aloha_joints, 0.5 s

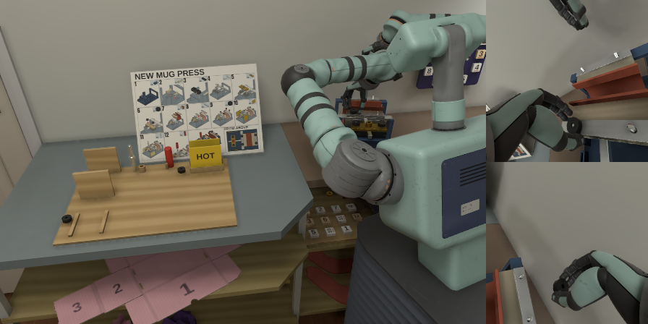R joints 138 72 -102 96 -112 76 -147, 635 -200 211, 0 0 -100, 100 0 0, 17, tips 13 23 105, 18 54 105, 3 52 105. L joints 124 27 -77 94 111 -119 142, 531 -78 137, 0 0 -100, -98 -18 0, 34, tips 13 -16 105, 18 -62 105, 4 -63 105. Torso joints 112. Base. Camera -412 688 688, 78 -30 -54, -38 -93 -3
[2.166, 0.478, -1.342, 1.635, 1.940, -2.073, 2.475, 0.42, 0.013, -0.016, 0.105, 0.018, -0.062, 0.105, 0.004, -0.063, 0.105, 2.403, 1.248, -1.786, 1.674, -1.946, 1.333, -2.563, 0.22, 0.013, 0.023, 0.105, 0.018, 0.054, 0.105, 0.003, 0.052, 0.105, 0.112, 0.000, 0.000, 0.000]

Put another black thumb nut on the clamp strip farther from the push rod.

[2.137, 0.472, -1.324, 1.645, 1.909, -2.083, 2.481, 0.21, 0.013, -0.026, 0.105, 0.018, -0.053, 0.105, 0.004, -0.054, 0.105, 2.402, 1.250, -1.786, 1.675, -1.946, 1.332, -2.563, 0.03, 0.013, 0.035, 0.102, 0.017, 0.045, 0.103, 0.003, 0.049, 0.104, 0.112, 0.000, 0.000, 0.000]
